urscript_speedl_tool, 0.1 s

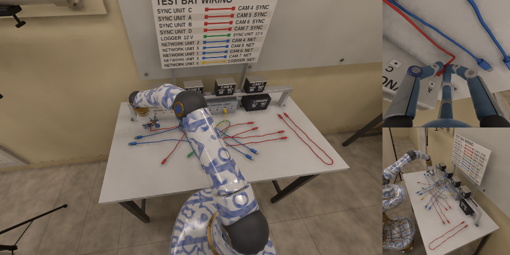R -239 680 589, -4 96 26, -94 5 -34, 5, tips 0 -15 147, 4 5 145, -7 6 145. Base. Head -8 50. Camera 1524, 0 77 64, 100 0 0

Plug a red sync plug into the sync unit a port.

speedl(in_tool([-0.028, 0.012, -0.007, -0.03, 0.13, 0.05]), a=5)
rq_move(255)
set_thumb([0.000, 0.000, 0.000])
set_index([0.000, 0.000, 0.000])
set_middle([0.000, 0.000, 0.000])
set_base([0.000, 0.000, 0.00])
set_head([0.00, 0.00])
